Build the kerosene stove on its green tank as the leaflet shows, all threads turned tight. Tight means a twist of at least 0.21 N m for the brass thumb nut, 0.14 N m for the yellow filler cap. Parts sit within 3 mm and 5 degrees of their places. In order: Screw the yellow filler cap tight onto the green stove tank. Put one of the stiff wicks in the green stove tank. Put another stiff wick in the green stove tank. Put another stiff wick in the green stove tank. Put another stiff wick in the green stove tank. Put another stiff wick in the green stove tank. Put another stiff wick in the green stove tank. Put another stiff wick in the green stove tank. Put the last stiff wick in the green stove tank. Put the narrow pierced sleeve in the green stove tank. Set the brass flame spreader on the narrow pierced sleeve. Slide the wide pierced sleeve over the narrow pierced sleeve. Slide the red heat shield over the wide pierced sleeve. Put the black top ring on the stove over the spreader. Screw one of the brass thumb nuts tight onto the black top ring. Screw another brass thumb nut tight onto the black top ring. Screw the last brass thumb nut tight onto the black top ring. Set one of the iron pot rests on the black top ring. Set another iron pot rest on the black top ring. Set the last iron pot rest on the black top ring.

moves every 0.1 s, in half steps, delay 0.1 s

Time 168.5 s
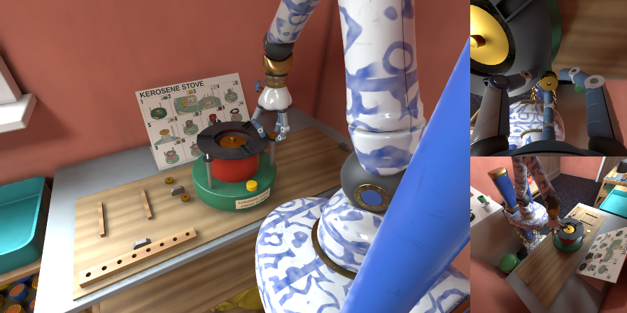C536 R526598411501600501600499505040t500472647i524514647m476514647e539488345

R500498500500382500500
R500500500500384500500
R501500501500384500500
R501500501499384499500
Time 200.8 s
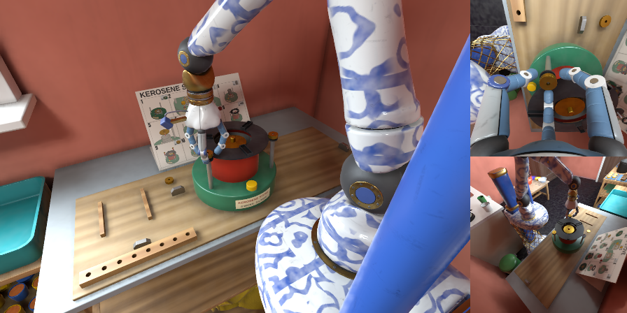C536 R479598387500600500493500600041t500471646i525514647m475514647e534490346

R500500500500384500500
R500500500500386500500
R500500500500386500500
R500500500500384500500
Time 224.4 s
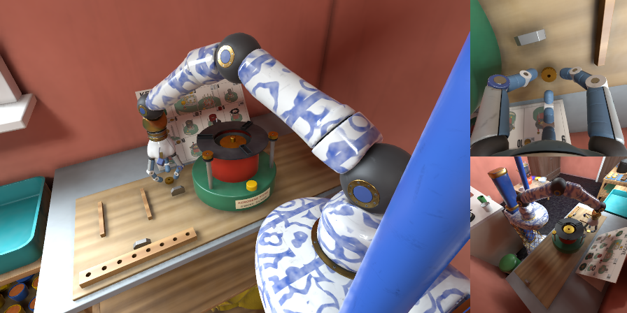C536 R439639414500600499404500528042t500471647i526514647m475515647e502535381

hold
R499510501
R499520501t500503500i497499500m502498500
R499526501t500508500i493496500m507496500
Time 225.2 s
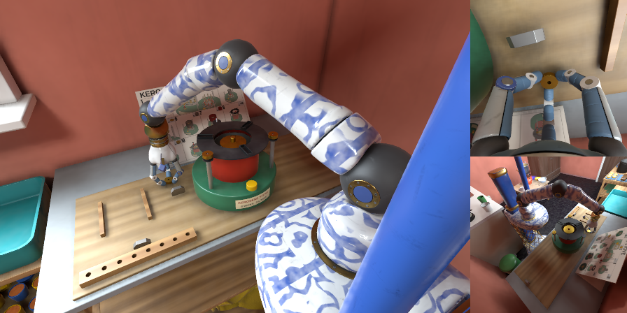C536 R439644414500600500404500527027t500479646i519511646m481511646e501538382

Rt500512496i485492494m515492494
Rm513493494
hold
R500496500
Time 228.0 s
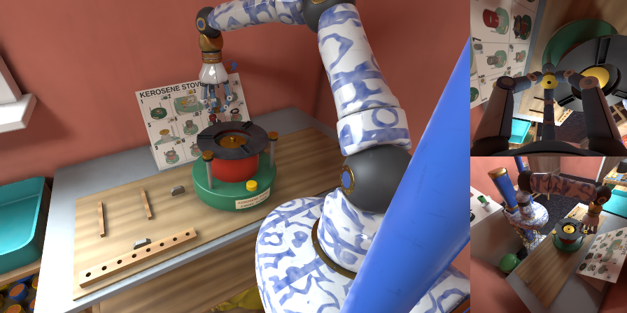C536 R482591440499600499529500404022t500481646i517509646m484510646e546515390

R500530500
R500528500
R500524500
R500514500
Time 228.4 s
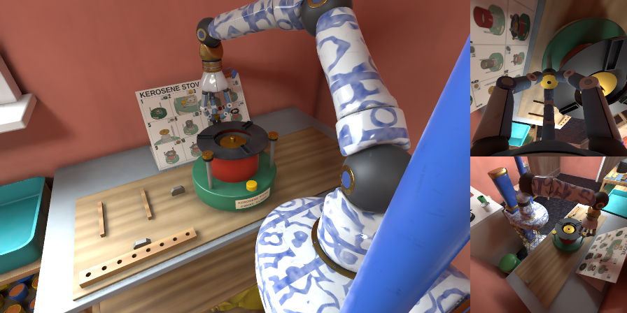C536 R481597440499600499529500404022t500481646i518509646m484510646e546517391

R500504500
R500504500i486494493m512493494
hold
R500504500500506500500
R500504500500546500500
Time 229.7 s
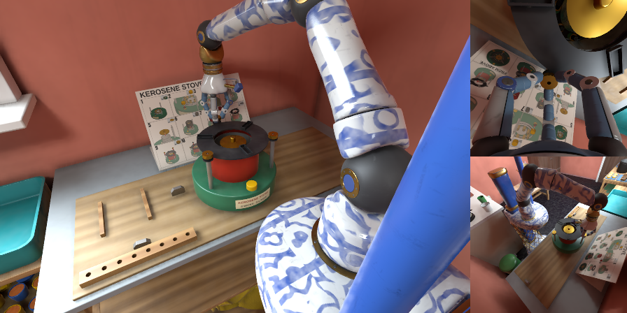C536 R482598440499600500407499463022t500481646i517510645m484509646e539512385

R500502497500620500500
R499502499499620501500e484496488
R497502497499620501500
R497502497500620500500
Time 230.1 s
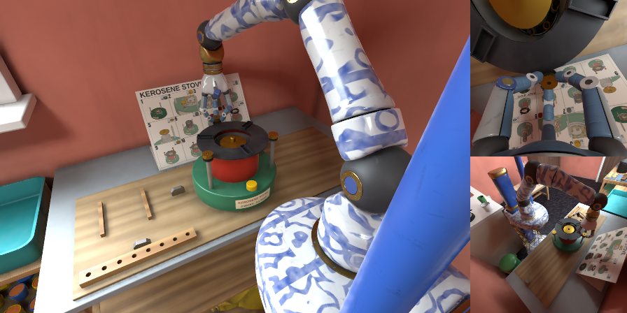C536 R482598440499600500411499545022t500481646i517510645m484509646e535510382

R497502497500620500500
R497502497500620500500
R496502499500620500500
R496502499500620500500
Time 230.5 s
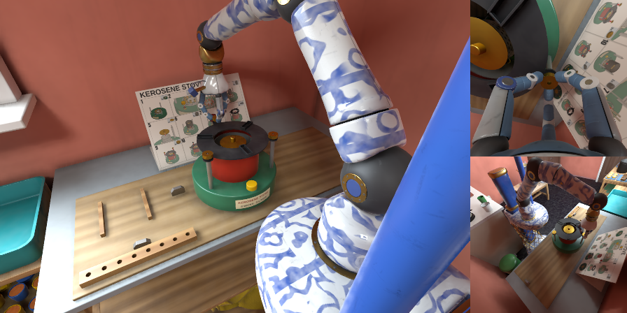C536 R482598440500600500475500597022t500482646i517510645m483510646e530509378

R497502500501620501500i487493494m513495494
R497502500501620501500
R497502500500620500500
R496502502500620500500
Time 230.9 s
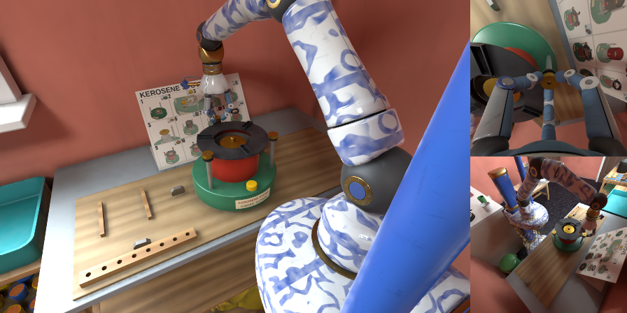C536 R482598440500600500556500583022t500482646i517510646m484510646e526508375

R496502502500620500500
R499502501500620500500
R499502501500620500500t500506498i490494496m510495496
R499502501500620500500t500502499i496498499m503498499
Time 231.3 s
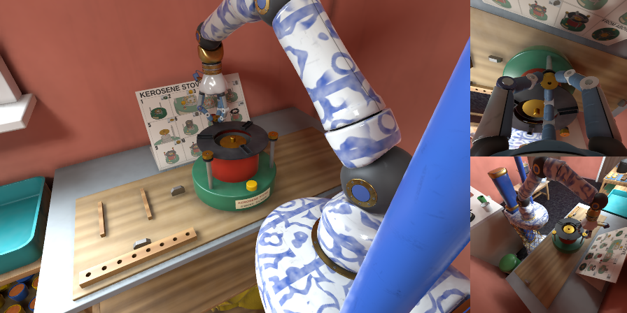C536 R482598440500600500599500512022t500482646i517510646m484511646e521509373

R499502501500612500500t500499500i500501500m499500500e485502492
R499502501500574500500t500499500i501501500m499501500
Rt500498500i501501500m498501500
R500502500t500498500i502501500m498501500
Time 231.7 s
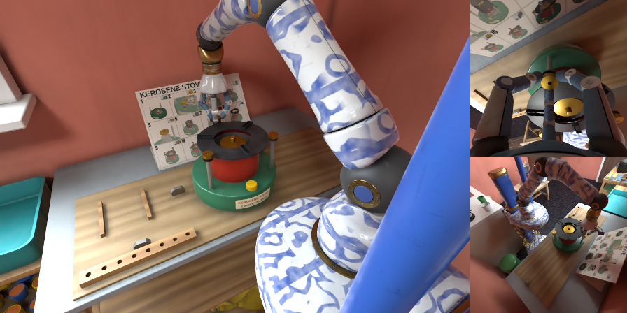C536 R482598440500600500587500451026t500480646i519511646m482512646e518509371

Rt500493500i505503500m495503500
Ri505503500m495502500
R500498500500494500500t500494500m495502500
R500498500500456500500
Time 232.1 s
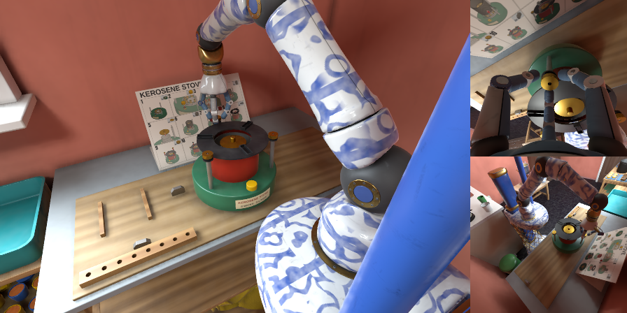C536 R482598440500600500587500451036t500474646i523513646m478514646e518509371

R501500499500416500500
R501500499500394500500
R501500499500390500500
R500500500500388500500
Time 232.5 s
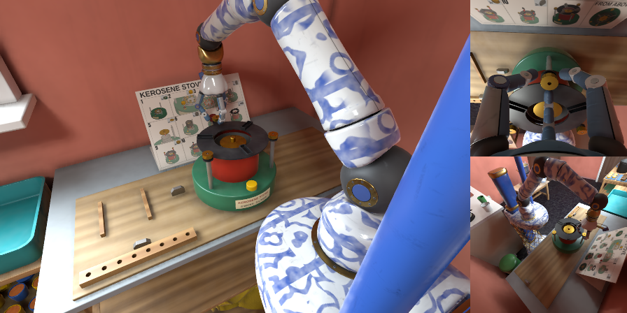C536 R482598440500600500600500507040t500472646i525514646m476515646e520509372

R500500500500388500500
R500500500500390500500
R500500500500390500500
R500500500500388500500
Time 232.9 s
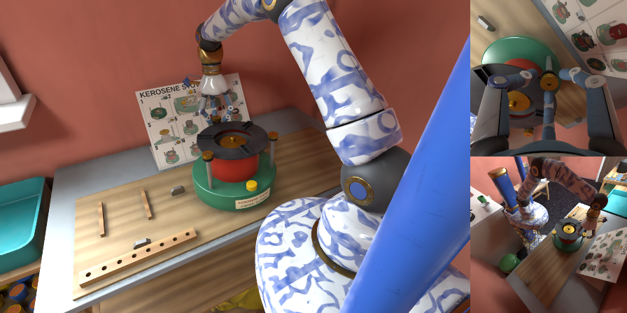C536 R482598440500600500564500577040t500472646i525514646m476515646e524508375

R500500500499388501500
R500500500499390501500
R501500501500390500500
R501502501500390500500e525506517
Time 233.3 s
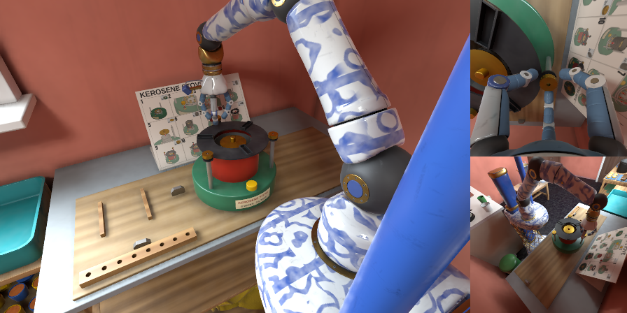C536 R482598440500600500489500599040t500472646i525514646m476515646e528508377

R500502500500390500500
R501500501500388500500
R500498500500388500500
R500500500500388500500
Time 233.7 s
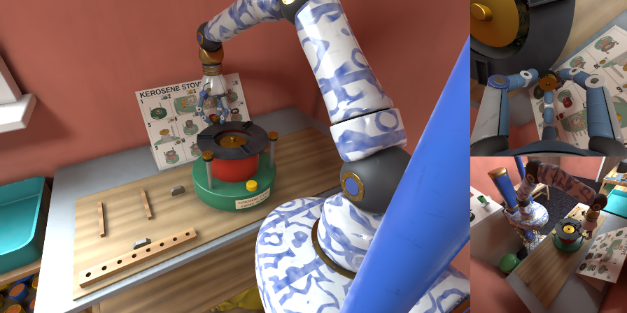C536 R482598440499600500421499562040t500472646i525514646m476515646e533509381

R501500499500390500500
R501500499500390500500
R500500500500388500500
R500500500500388500500
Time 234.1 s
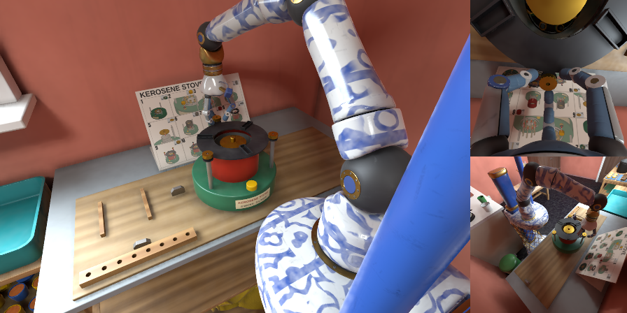C536 R482598440499600500401499487040t500472646i525514646m476515646e537511383

R500500500500390500500e523514519
R500500500500390500500
R500500500500390500500
R500500500500388500500
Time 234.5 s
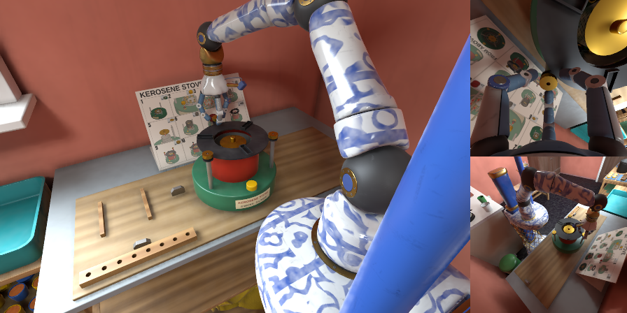C536 R482598440499600499441499420040t500472646i525514646m476515646e541513387

R501498499500390500500t500501500i498499500m501499500
R500498500500388500500t500507500i493496500m506496500
R500500500500396500500t500510500i490494500m509494500
R500500500500434500500t500510500m509495500
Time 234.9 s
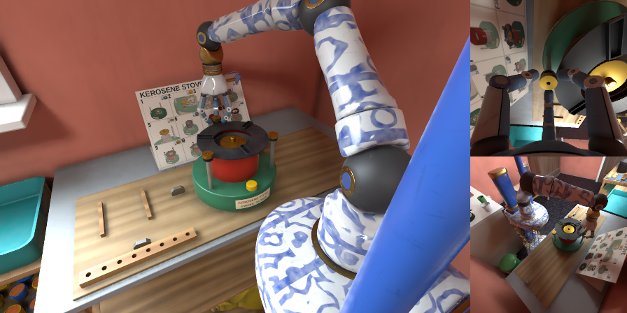C536 R482598440499600499516499401034t500475646i521512646m478513646e544516390

R500500500500474500500t500502499i496498498m504498498
Rt500504497i493495495m506496496
Rt500506496i490493493m509495494
R500500500501508501500t500505498i492495496m506497497
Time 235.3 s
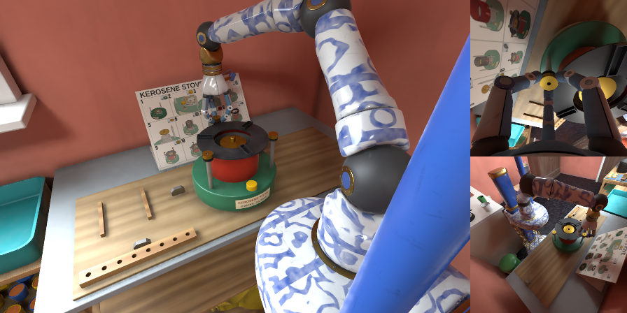C536 R482598440499600499535499406024t500480645i517510646m483509645e545518391

R500498500501544501500i493495497
R500498500500586500500
R500498500500606500500t500505498i492495496e485488489
R500498500500610500500t500506498i490495496m507496497
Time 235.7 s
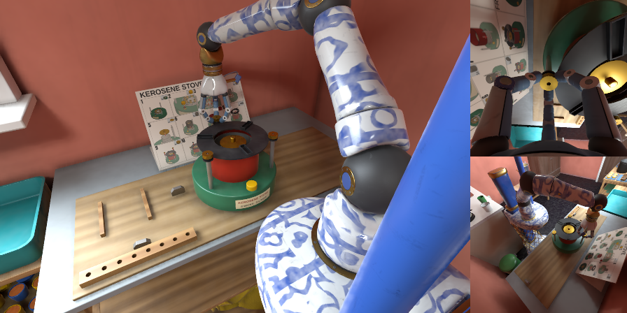C536 R482599440499600499496499400023t500480645i518509646m484510645e544516390

R500498500500612500500t500507497i489494495m508495496
R500498500500612500500t500508497m509495496
R501498499500612500500
R501498499500612500500i489493494
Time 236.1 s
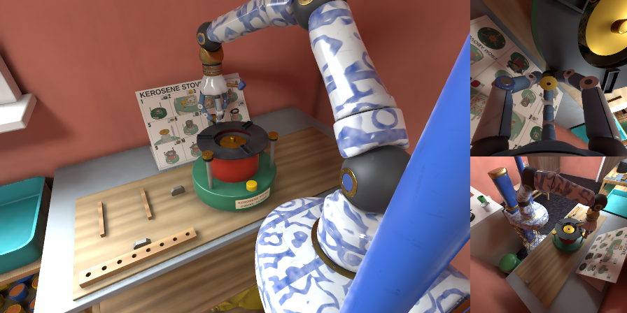C536 R482599440499600500426499433023t500480645i517509646m484509645e541513387

R501498499500612500500
R499498499500612500500
R499498499500612500500
R499498499500612500500
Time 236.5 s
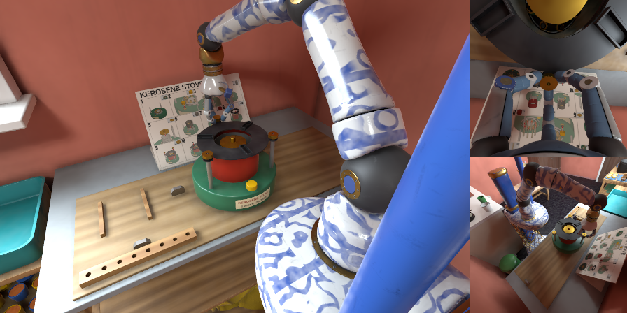C536 R482599440499600500400499507023t500480646i517509645m484509645e536511383

R500498497500610500500
R500498497500610500500
R499498499500612500500
R499498499500612500500
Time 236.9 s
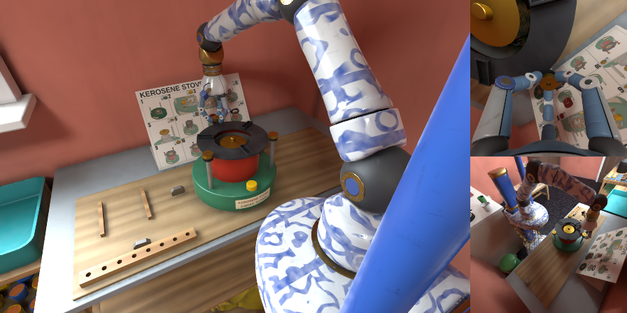C536 R482599440500600500436500576023t500480646i517509645m483509645e532509380

R499498499501612501500
R499498499501612501500
R499498499500610500500e487498491
R499498499500610500500
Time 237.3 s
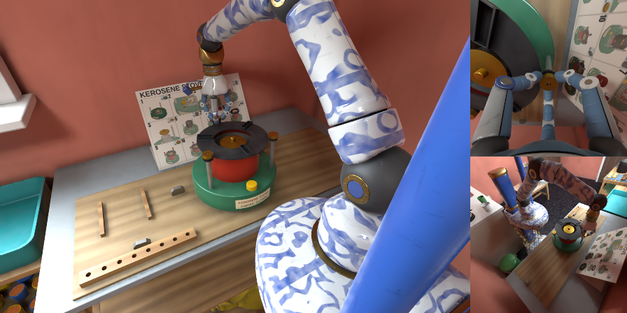C536 R482599440500600500510500599023t500480646i517510645m483509645e528508377

R500498500500612500500
R499498499500612500500
R497498500500612500500
R499498501501610501500
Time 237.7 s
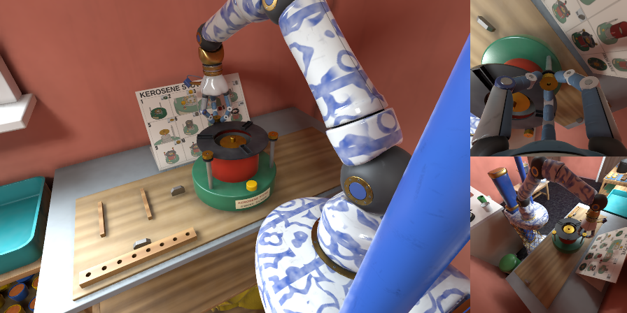C536 R482599440500600499579500562023t500480645i517510645m484510645e524508375

R499498501503610500500
R500498500501612499500t500506497i493494496m507496496
R500498500500612500500t500502499i497498499m502499499
R500498500500604500500t500499500i500501500m499500500
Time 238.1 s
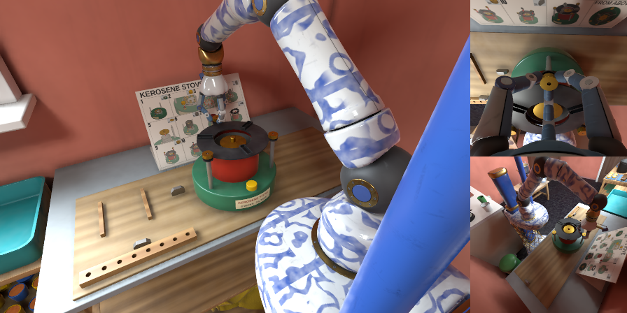C536 R482599440500600500599500487023t500480645i517510646m484510645e520509372

R500498500500568500500t500499500i501501500m499500500
Rt500498500m498501500
Rt500497500i501501499m498501500
Rt500495500i504503499m495503500
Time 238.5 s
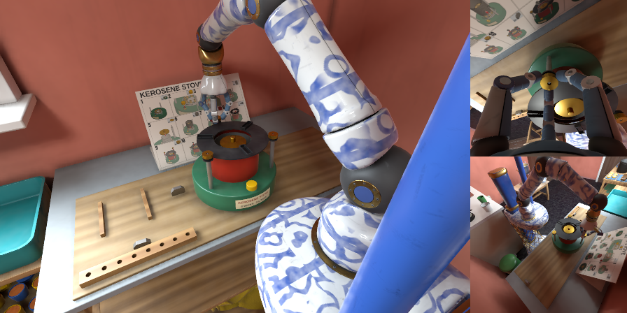C536 R482599440500600500586500449027t500478646i519511646m482511646e517509371

Rt500495500i505503500m495503500
R500500500500496500500t500496501m495503501
R500498500500460500500i503501501
R501498501500418500500t500498501
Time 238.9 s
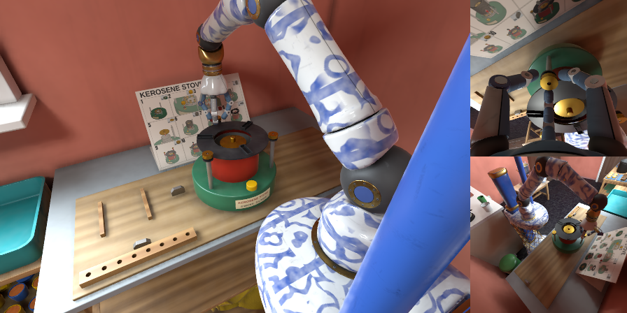C536 R482599440500600500588500453038t500473646i523514646m477514646e517509371

R501500501500394500500
R500500500500390500500
R500500500500390500500
R500500500500390500500i500501500
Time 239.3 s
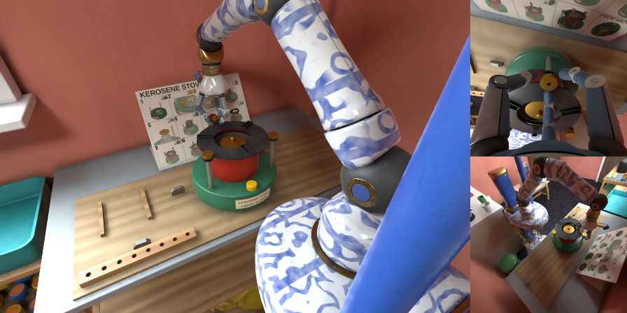C536 R482598440500600500597500524040t500472647i525514646m476514646e521509373

R500500500500388500500
R500498500500388500500e526500516
R501498499500388500500
R500500500500390500500
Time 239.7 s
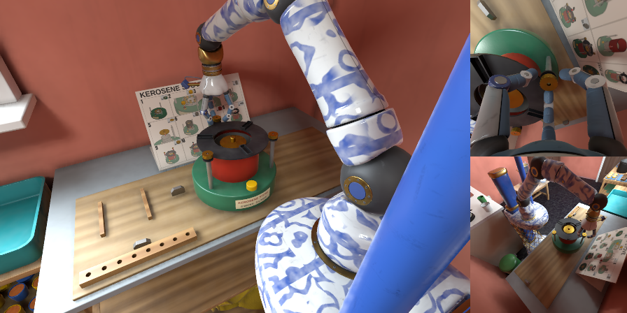C536 R482598440500600500550500587040t500472647i524514646m476514646e525508375

R500500500500390500500
R500500500499390499500
R501500499499388499500
R500500500499388501500
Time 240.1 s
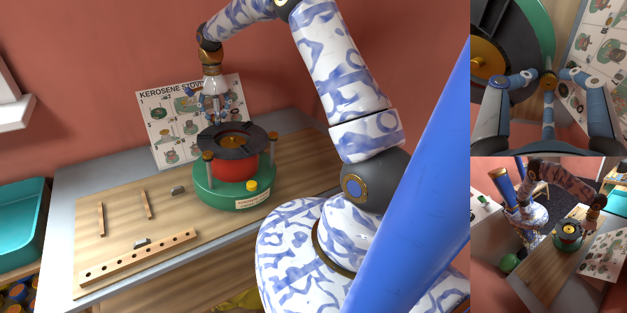C536 R482598440500600500483500598040t500472647i524514646m476514646e529509378

R500500500499388501500
R500500500500388500500
R500500500500390500500
R500498500500390500500
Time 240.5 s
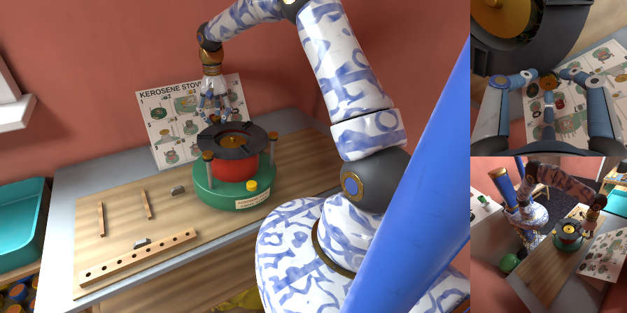C536 R482599440499600500412499547040t500472647i524514646m476514646e533510381

R500498500500390500500e523510519
R500500500500388500500
R501500501500388500500
R500500500500388500500
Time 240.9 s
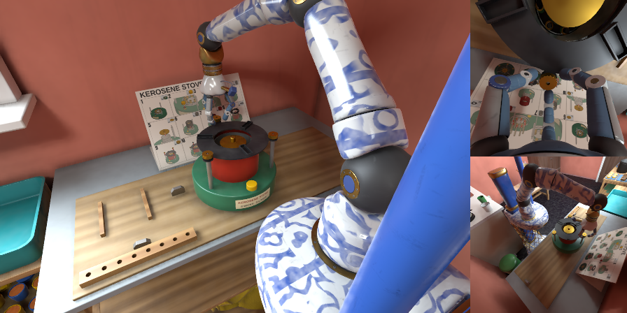C536 R482598440499600500405499470040t500472647i524514646m476514646e538511384

R501500499500390500500
R500500500500390500500
R500500500500390500500
R500500500500390500500t500503500i499499500m501499500
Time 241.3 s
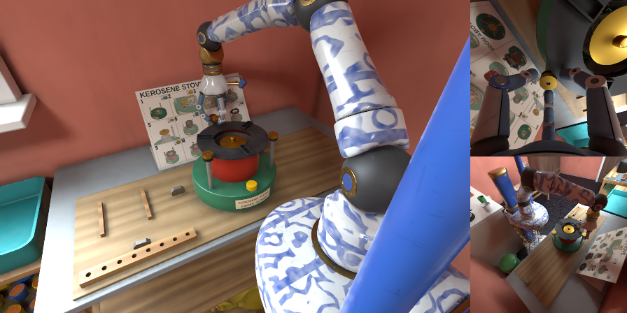C536 R482598440499600499455499411040t500472647i524514646m476514646e542514388

R500498500500390500500t500508500i494496500m506496500
R500500500500394500500t500512500i490494500m510494500e521518519
R500500500500428500500t500505500
Rt500503500i496498500m504497500
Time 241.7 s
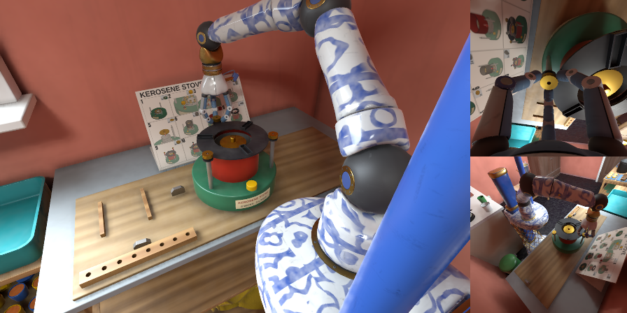C536 R482598440499600499529499404026t500479647i519511647m482510647e545517391

Rt500504499i498498499m502499499
R500500500500500500500t500509497i493495496m508497496
Rt500512494i488492493m513494493
Rt500512494i487491493m514493493
R501500499500506500500
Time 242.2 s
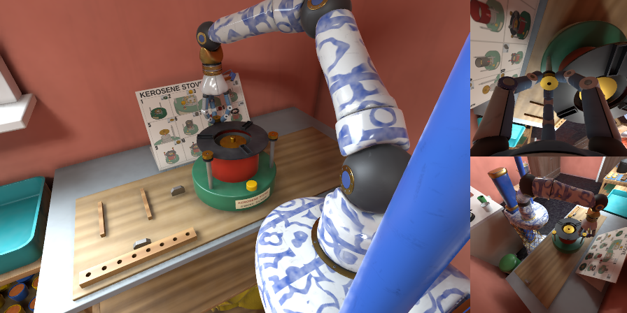C536 R482598440499600499535499406022t500481647i517510646m483509646e546518392

R501498499500540500500
R501498499500582500500
R501498499500606500500m512494494
R501498499500612500500
